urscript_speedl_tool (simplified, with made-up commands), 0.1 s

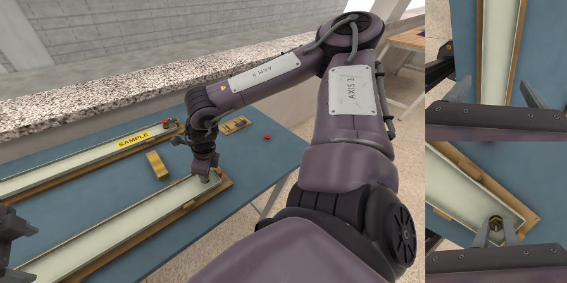R -25 490 328, 0 100 0, 23 0 97, 24. L -380 412 87, 0 100 0, -56 0 83, 92. Base. Camera 526, 0 70 71, 100 0 0

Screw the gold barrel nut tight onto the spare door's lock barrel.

right: speedl(in_tool([-0.004, -0.007, 0.001, 0.01, 0.00, 1.90]), a=5)
right: rq_move(255)
left: speedl(in_tool([0.000, 0.000, 0.000, 0.00, 0.00, 0.00]), a=5)
left: rq_move(42)
set_base([0.000, 0.000, 0.00])
